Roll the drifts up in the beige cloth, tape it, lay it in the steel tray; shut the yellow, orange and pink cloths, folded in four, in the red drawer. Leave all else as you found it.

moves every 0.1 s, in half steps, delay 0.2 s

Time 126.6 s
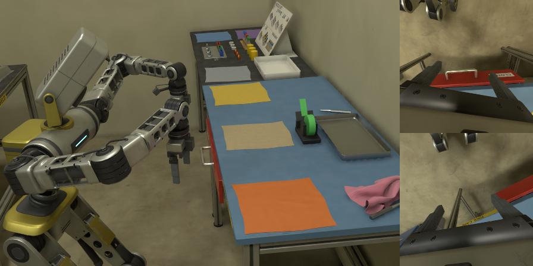C526 R474688563500600500524500597110e435643504 L469692663500600500524500597110e410640704

hold
R500496500 L500496500
R500486500e500486500 L500486500e500486500
R500474500e500472500 L500474500e500472500
R500462500e500462500 L500462500e500462500
R500452500e500456500 L500452500e500456500
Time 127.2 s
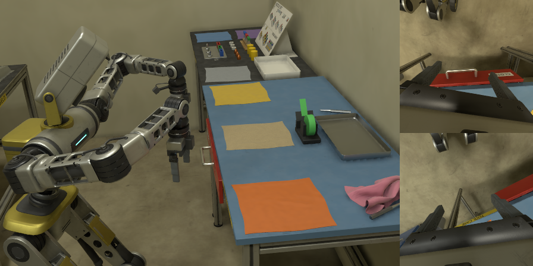C526 R474684563500600500524500597110e435640504 L469688663500600500524500597110e410637704

R500444500e499452503 L500444500e499452498
R500454500e500456500 L500454500e500456500
R500462500e500460500 L500462500e500460500
R500462500e500460500 L500462500e500460500
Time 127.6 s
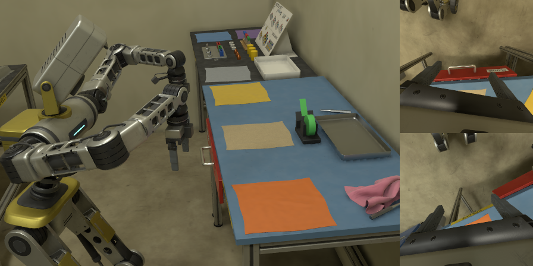C526 R474674563500600500524500597110e435630504 L469678663500600500524500597110e410628704

R500462500e500462500 L500462500e500462500
R500460500e500462500 L500460500e500462500
R500464500e500462500 L500464500e500462500
R500464500e500462500 L500464500e500462500
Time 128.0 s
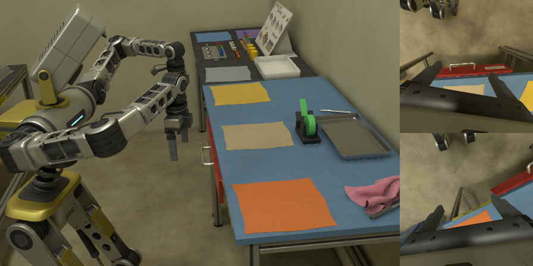C526 R474665563500600500524500597110e435622504 L469669663500600500524500597110e410619704

R500464500e500462500 L500464500e500462500
R500460500e500462500 L500462500e500462500
R500462500e500462500 L500462500e500462500
R500464500e500464500 L500462500e500464500
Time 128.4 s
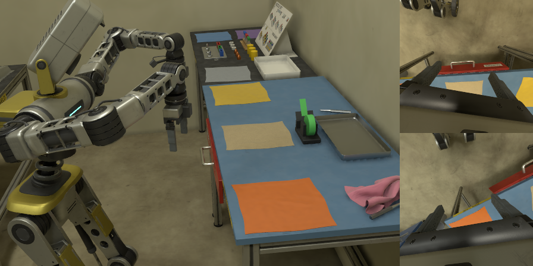C526 R474657563500600500524500597110e435614504 L469662663500600500524500597110e410611704

R500468500e500466500 L500466500e501466502
R500474500e501468497 L500476500e501468502
L500488500
R500498500
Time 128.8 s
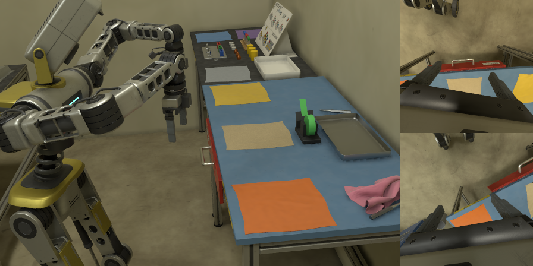C526 R474650563500600500524500597110e435606504 L469654663500600500524500597110e410604704

hold
hold
hold
R515486495498496492500 L520484504499496494500
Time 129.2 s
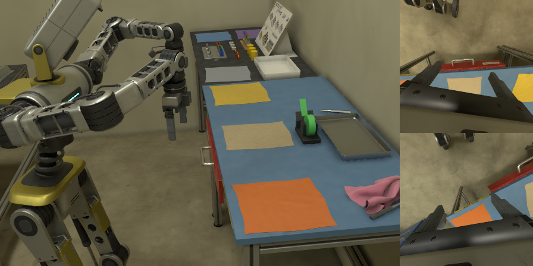C526 R474650563500600500524500597110e435606504 L469654663500600500524500597110e410603704

R534472488499490483500 L544468510498490486500
R550458483498486477500 L564452514499484478500
R560450481498482472500 L575442518499482474500
R563446479497480470500 L579436518498482472500
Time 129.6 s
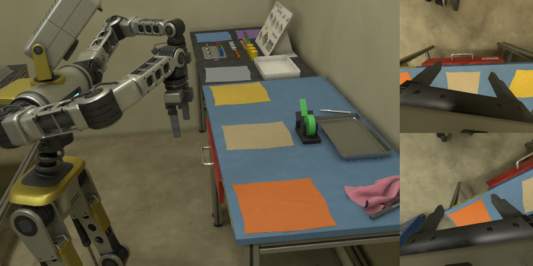C526 R479646561508600499519499598110e434604503 L476650665507600499519499598110e411602704

R565446478496482469500 L582436519496480473500
R566446480496482469500 L582436519496480473500
R561446480497482470500 L580440520498482472500
R550456483497484475500 L565450516498486477500
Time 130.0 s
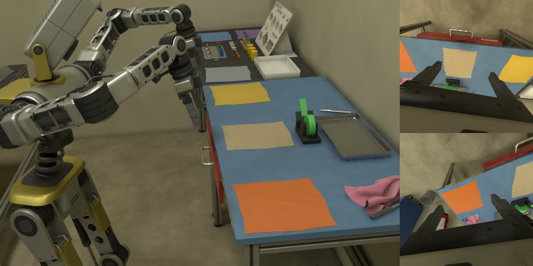C526 R493635557530595500505499600110e432600503 L493636669526597500505499600110e413594700

R536468488498490481500 L545464512499488483500
R520482495499494489500 L523480507499494489500
L508492503500498496500
hold
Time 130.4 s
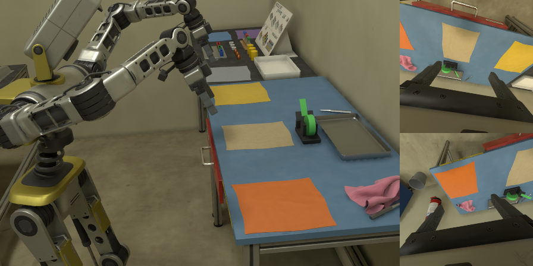C526 R503626554545589502494500600110e431597502 L505627672540592502494500600110e416589696

L500500500
hold
B502500505
B505500513
B508500523
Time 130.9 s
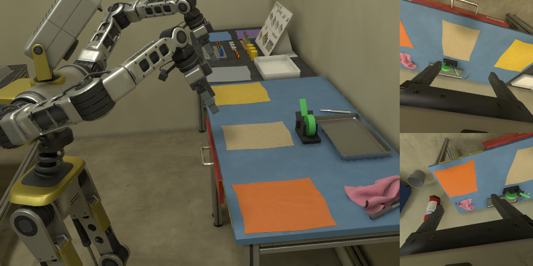C526 R503626555545589503494500600110e432597502 L505626672541591503494500600110e416589696

L501502502 B512500533
R501500502 L499500503 B515501542
R502500504 L499500503 B518501550
B520501558
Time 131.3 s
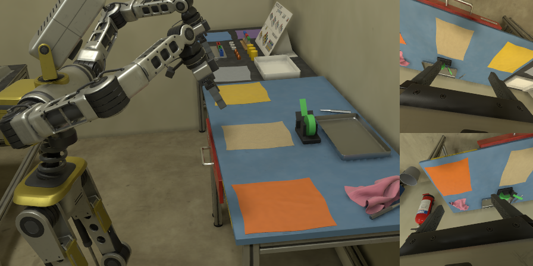C526 R510626566545589507485500599110e444597507 L501626684540591506485500599110e410589699

B523501565
B525502570
R501500502 B527502574
L499502503 B527502578
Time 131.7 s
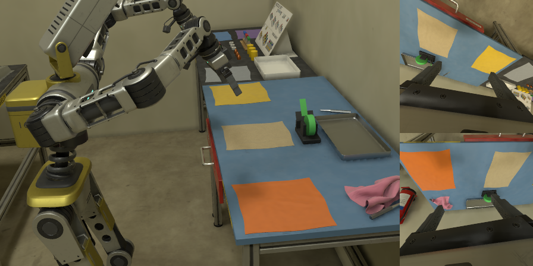C526 R520626592543589515466500594110e466597522 L489626706539591514466500594110e397589704

B528502581
B529502582
B529502582
B529502580
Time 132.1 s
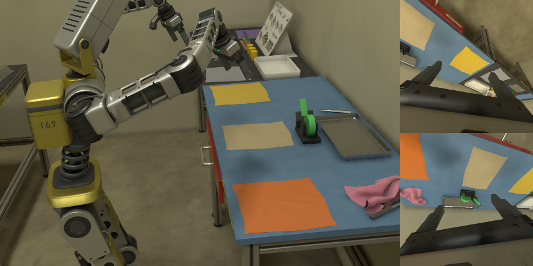C526 R525626627538589525445500583110e490597546 L468626730534591522445500583110e379589706

R498500501 B528502578
B526502575
B524502570
B523502564
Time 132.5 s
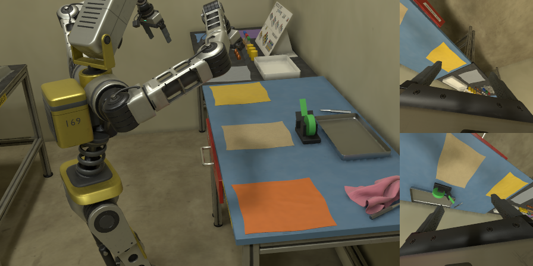C526 R524626657532589532429500570110e504597567 L447627746529591529429500570110e367589705

B521501558
R502500499 L502500499 B518501550
R501500497 B515500542
L502498499 B511500533
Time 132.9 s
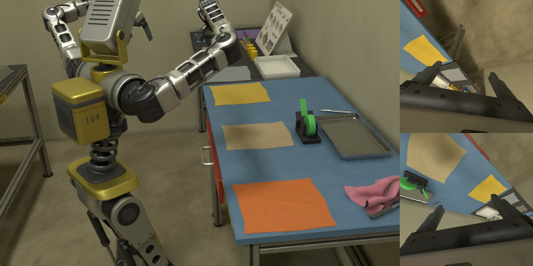C526 R516626686525589538416500554110e516597597 L422627758522591534416500554110e350589700

R501500497 B508500524
B505500514
R501498497 L502500499 B503500504
B504500492
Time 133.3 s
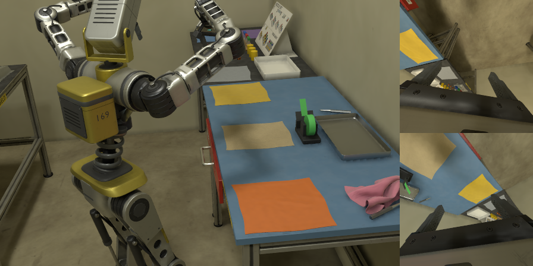C526 R512626696522589540412500548110e518597606 L413626760520591536412500548110e346589698

B510500480
B517500468
R505504502 L505500502 B523499456
L505500502 B528498445
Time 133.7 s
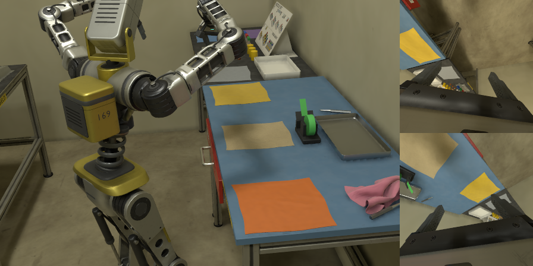C526 R519626693524589539415500552110e522597605 L424626763522591535415500552110e354589704

R504500498 B533498437
R504500498 L504500498 B536498431
R502500499500502500500 B539498426
L502500499 B540497423
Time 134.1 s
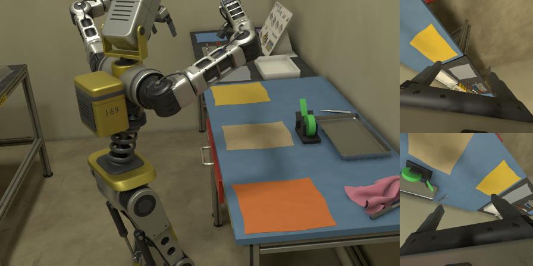C526 R542626683530589535424500565110e529597597 L459626767526591531424500565110e376588717

B540497422
B539497424
B537497428
R500500500 B534498433
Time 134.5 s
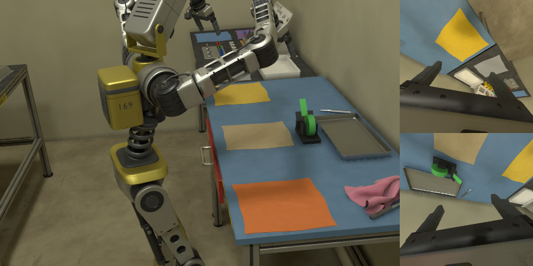C526 R576626659538589525444500583110e542597577 L517626761533591523443500582110e429588736

B530498441
R498500501 B525499450
B520499461
L496500502 B514500473
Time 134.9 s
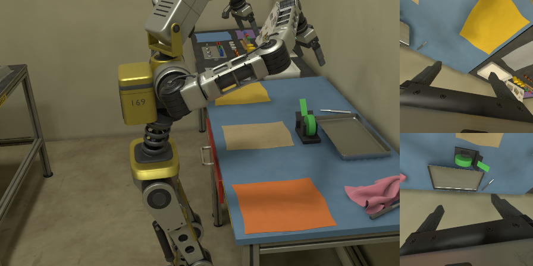C526 R593626640541589519458500591110e546597566 L552626750536591517457500590110e457588739

L496500502 B507500486
R497498504500498500500 L495500503
hold
hold
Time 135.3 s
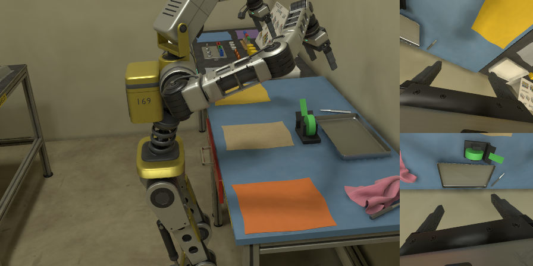C526 R599626631542589516464500593110e547597559 L566627744538591515464500593110e474588739

hold
hold
hold
hold
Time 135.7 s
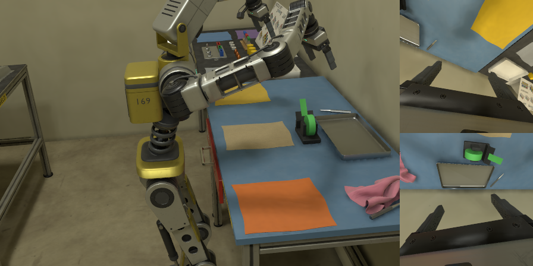C526 R599626632542589517463500593110e547597559 L565627744538591515463500593110e473589739

hold
L498502505
L495504513499498498500
L491508524496496497500e486512507
L488512532496494495500e480518509
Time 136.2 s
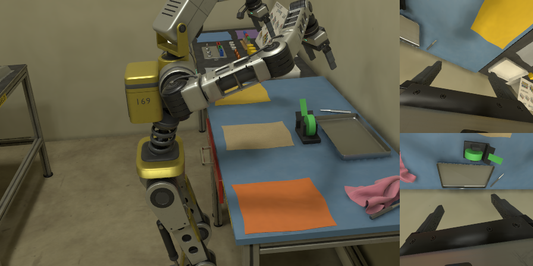C526 R599626632542589517463500593110e547597559 L565627746538591515463500593110e472590740

L485516538493494494500e479524512
L485524543493494494500e478532515
L484532545492494493500e476538515
L485540544490496493500e479544516
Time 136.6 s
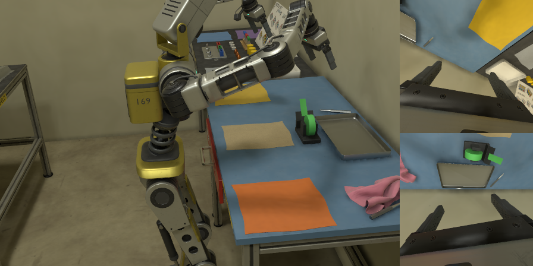C526 R599626632542589517463500593110e547597559 L562630753541590512459506591110e468595743

L487548539489496494500e483550517
L493558532489498494500e485556516
L502564523488502493500e492562515
L512570512488504493500e500566513
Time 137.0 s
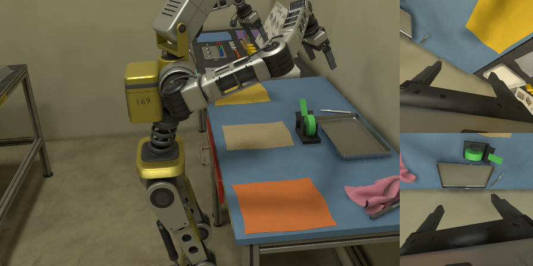C526 R599626632542589517463500593110e547597559 L559641762546589506457516589110e464606746

L523574498490508493500e510568511
L534574484490512493500e520564510
L546570470490514493500
L555562457493518494500e543556502
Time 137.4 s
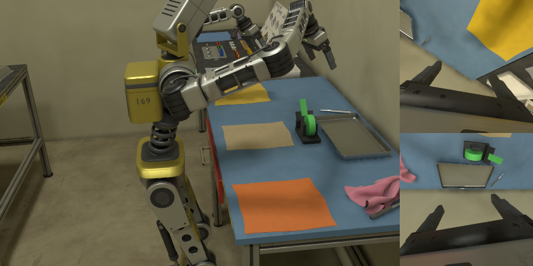C526 R599626632542589517463500593110e547597559 L564656762551586496464526590110e466620748

L562556444497522495500e550550499
L570546432501524493500e557538495
L573534424503526492500e560528492
L574522421507528492500e563520488
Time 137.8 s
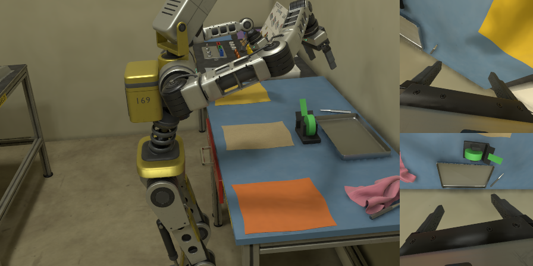C526 R599626632542589517463500593110e547597559 L577668751553584485480530593110e477630748

L572512422510530493500e566510485
L567502422512528492500e565502483
L563494426514526491500e562492482
L556490432515526491500e553488482
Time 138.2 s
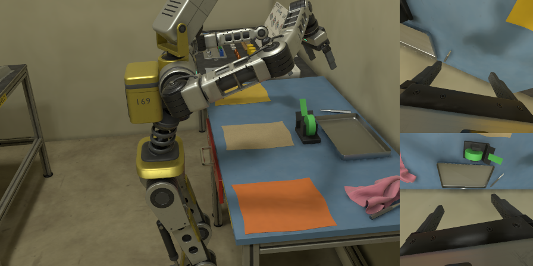C526 R599626632542589517463500593110e547597559 L592671734553582479501524597110e491633745

L551484439518524492500e549480482
L543482447516520492500e543480482
L536482454514516493500e534482484
L530484464514514493500e531480486
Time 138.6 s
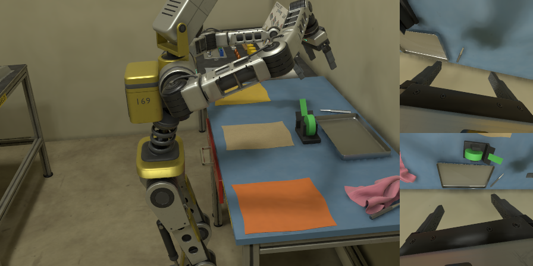C526 R599626632542589517463500593110e547597559 L602669722554581479518513598110e500630742

L524484471513512494500e521484488
L517486479509510496500e518486492
L509492487505506497500
L505496496
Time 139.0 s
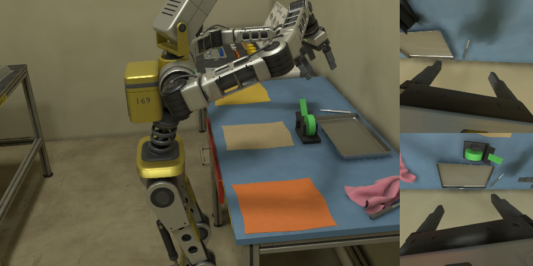C526 R599626632542589517463500593110e547597559 L609665714556581482529501596110e508626738

L502498499
hold
hold
R500514480499502503495
R499528456498504505487
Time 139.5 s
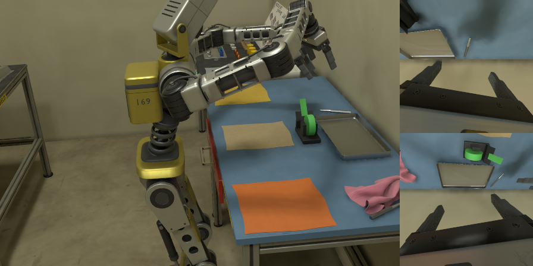C526 R599626632542589517463500593110e547597559 L609665713556581482530500595110e508625738

R500540434500508509500
R498548421499508512492
R497552418497508512500
R497552418496510511492
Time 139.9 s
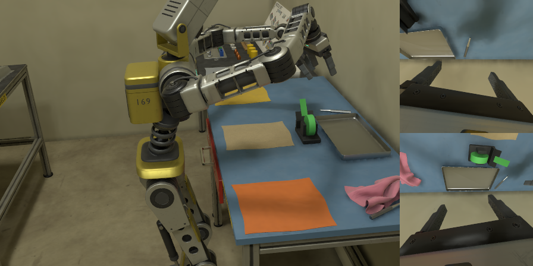C526 R599631624540591515466499594097e548600552 L609665713556581482530500595110e508625738

R497552418496510511500
R499552417497510512492
R499552417497508512500
R497552418498508510492
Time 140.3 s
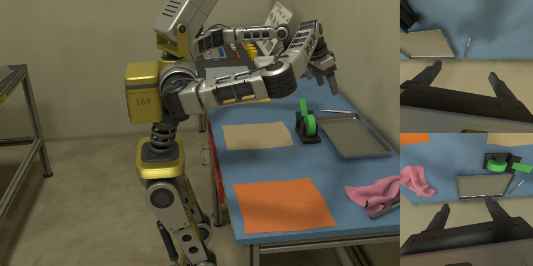C526 R598642606533594510473499596081e546606538 L609665713556581482530500595110e508625738

R497550418498510510500
R499550417497510512493
R499550419497508512500
R498552419496510511491e474514459
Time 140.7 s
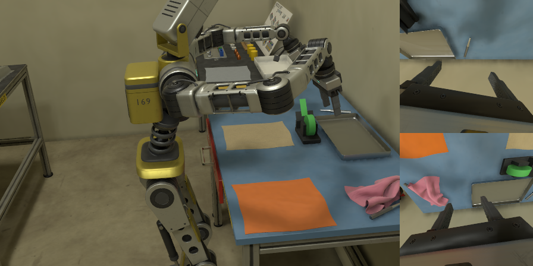C526 R598655586525597507481498598058e541614524 L609665713556581482530500595110e508625738

R497550418496510511500e477516464
R498548419498508510494e478520468
R498546424498508510500
R497542433498508510497
